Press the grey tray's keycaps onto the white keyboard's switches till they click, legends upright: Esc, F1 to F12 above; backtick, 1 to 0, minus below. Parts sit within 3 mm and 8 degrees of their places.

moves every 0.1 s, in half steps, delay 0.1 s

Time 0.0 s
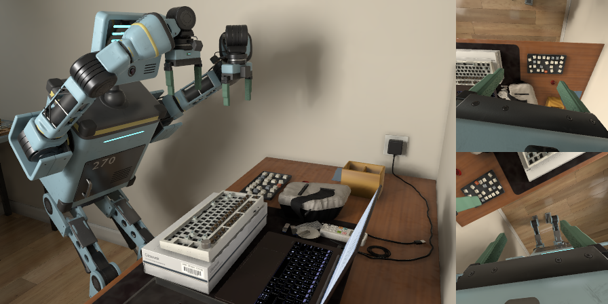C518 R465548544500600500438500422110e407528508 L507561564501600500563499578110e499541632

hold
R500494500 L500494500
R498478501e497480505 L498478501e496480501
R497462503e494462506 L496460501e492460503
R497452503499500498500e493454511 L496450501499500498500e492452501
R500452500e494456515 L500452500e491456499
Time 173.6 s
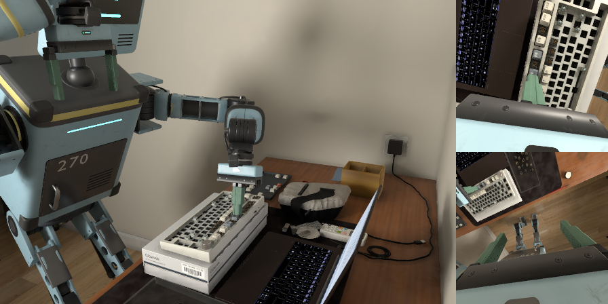C518 R430531434500600499439500421110e372513397 L502617467491595470412506546000e509568560

L503468514498498501500
L506474536501490502500
L513476557504480501518
L522480583506468500500e496476577
L525488606507462502500
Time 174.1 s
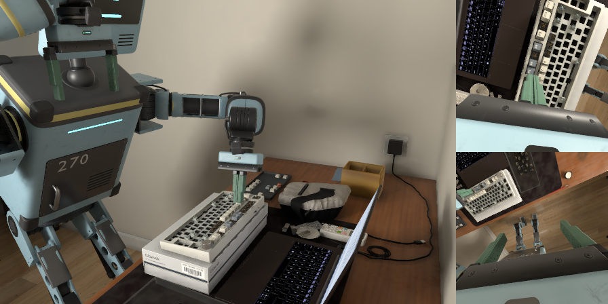C518 R430531434501600499439500421110e372513397 L504610474493595470408505539007e509565567

L524494616505460503500
L524502616505458503500
L525506614505458503500
L525510614504458501500
L526512616504458501500
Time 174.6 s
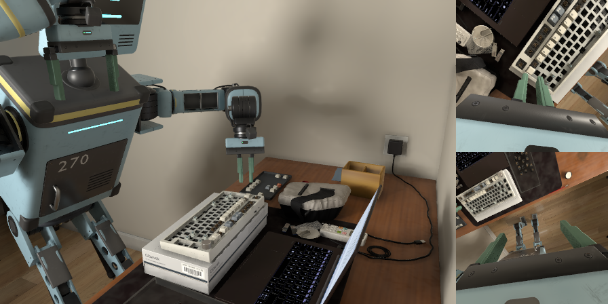C518 R430531434501600499439500421110e372513397 L511609504502596474400502502018e503562595

L524516616503458501500
L524518614502460499500
L524522614502460499500
L525524614500458500500
L525528614500458500500
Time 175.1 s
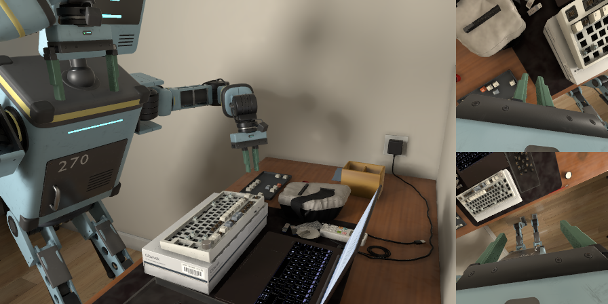C518 R430531434501600499439500421110e372513397 L518613535511597478407503463018e486560621

L525534614499458498500
L523538613499458498500e429488551
L522546609497458497500
L521552601495458497500
L517554583497460497500
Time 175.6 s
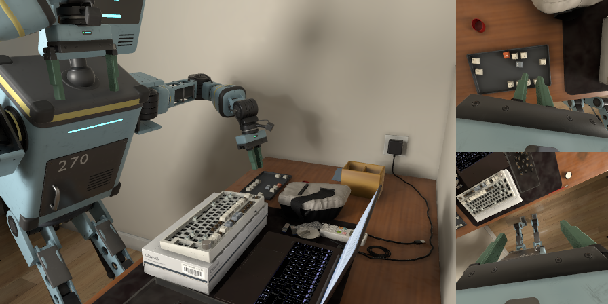C518 R430531434501600499439500421110e372513397 L525623566521596482429502430018e467556636

L513548559496464495500
L508540535497470497500
L504532520497478497500
L503522508497488499500
L501514502
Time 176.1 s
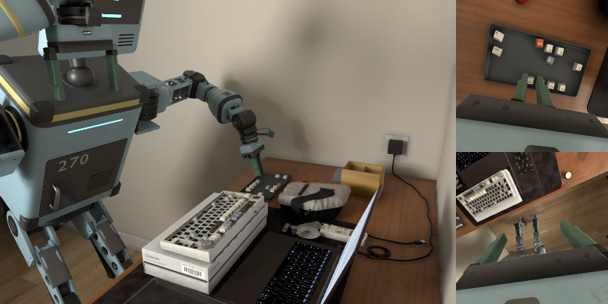C518 R430531434500600499439500421110e372513397 L528635581528595486454500411018e461554639

L499508498
hold
hold
L500500500
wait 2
L500508500
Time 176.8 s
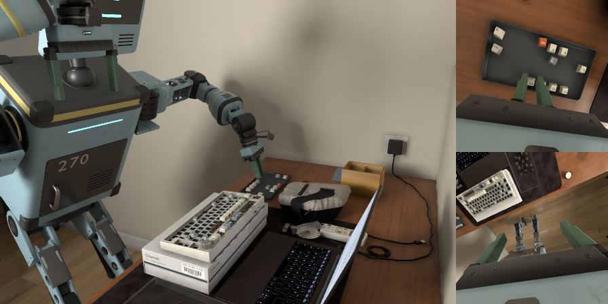C518 R430531434500600499439500421110e372513397 L528637581528595486455500411018e462554638

L500518500499498498500
L500518500
L500514500
L500510500e502508499
L500506500
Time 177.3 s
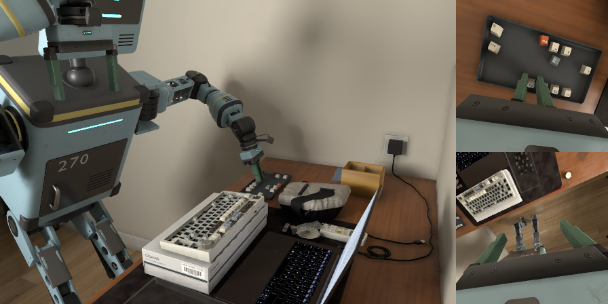C518 R430531434500600499439500421110e372513397 L528641581529595486456500410018e463554638

L500502500
hold
L500500500500500500497
L500500500500500500496
hold
hold
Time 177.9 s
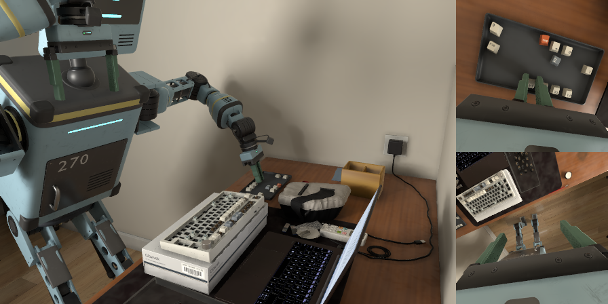C518 R430531434500600499439500421110e372513397 L528641581529595486456500410015e463555638

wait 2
L499488498
L498476494503504501500
L496462480509520501500
L492450463513540502500
L487442435520560504500
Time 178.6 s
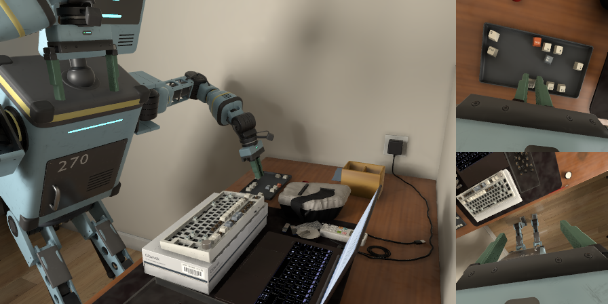C518 R430531434500600499439500421110e372513397 L527635578527595487447504415015e463555638

L481440411525574504500
L479446399523582507500
L478454396522582508500
L477460394520582508500
L475464393518582509500
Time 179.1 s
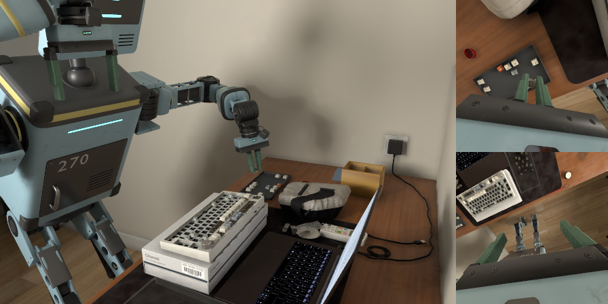C518 R430531434500600499439500421110e372513397 L521619550514599493403512481015e483559624

L475468393514582510500e580516412
L475472394512582511500e574506406
L475474394510584511500e568502395
L475478394509584514500e559504394
L475480394507582515500e550502391
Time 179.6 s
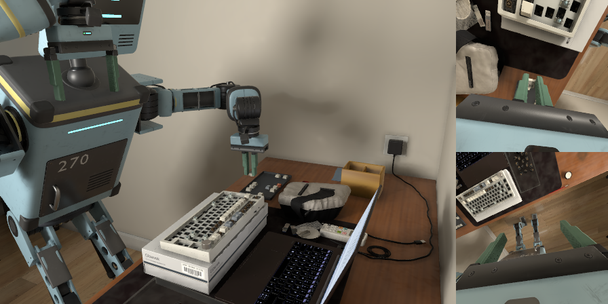C518 R430531434500600499439500421110e372513397 L514612524502600499414502551015e499561604

L476482396504582513500e540502387
L476486396501584516500e531500384
L476488396499584517500
L478494396497582518500
L481500399496582518500
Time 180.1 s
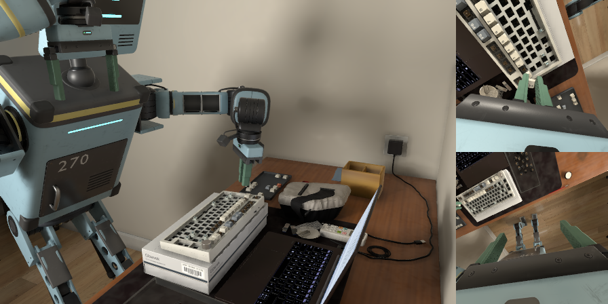C518 R430531434500600499439500421110e372513397 L507608493488599507483491598015e509562566

L485506417494578519500
L489512436491572518500
L494516458491560516500
L496518476494546513500
L498516488496524508500
